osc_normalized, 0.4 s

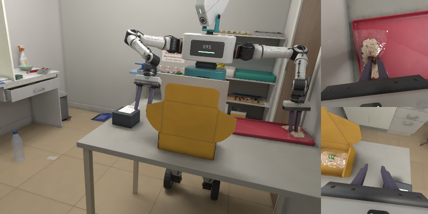R 619 -242 140, 49 -1 -87, -3 -100 0, 50. L 268 549 23, 2 11 -99, 13 -99 -10, 19. Base. Camera 1628 119 531, -91 -24 -33, -28 96 6

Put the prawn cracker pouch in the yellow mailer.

[0.000, 0.000, 0.000, 0.000, 0.000, 0.000, 0.22, 0.004, -0.003, 0.327, 0.004, 0.000, -0.005, 0.74, 0.000, 0.000, 0.000]
